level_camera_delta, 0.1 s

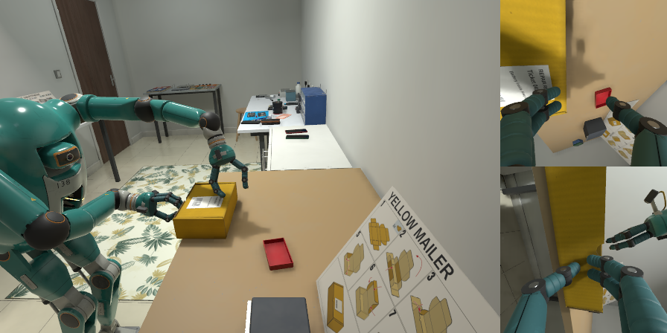R -280 510 856, 98 18 -11, 18 -98 -1, 9, tips 0 -14 145, 12 13 146, -12 13 146. L -87 435 840, 28 85 -45, 95 -32 -2, 66, tips 0 42 145, 12 -42 148, -12 -41 146. Base. Camera 1357, -3 39 92, 100 7 0

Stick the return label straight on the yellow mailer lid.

R520506501500500500508t500496501i500504502m500504502 L501501500500500500499t500500500i500501499m500501500 B500500500
